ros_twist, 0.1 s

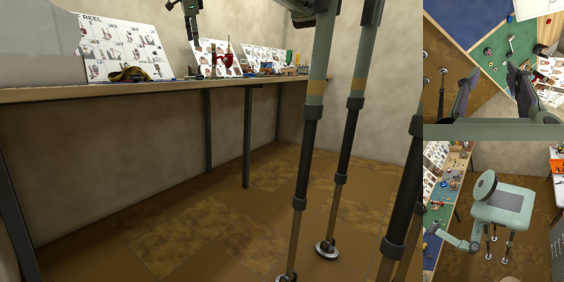R 569 249 942, 36 -36 -86, 83 -30 47, 55. Base. Camera -223 732 802, 78 -55 -30, -58 -81 -2

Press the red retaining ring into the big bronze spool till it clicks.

twist: {linear: {x: -0.035, y: 0.250, z: -0.007}, angular: {x: -0.27, y: 0.05, z: 0.84}}
gripper: {position: 0.055}
cmd_vel: {linear: {x: 0.000, y: 0.000}, angular: {z: 0.00}}
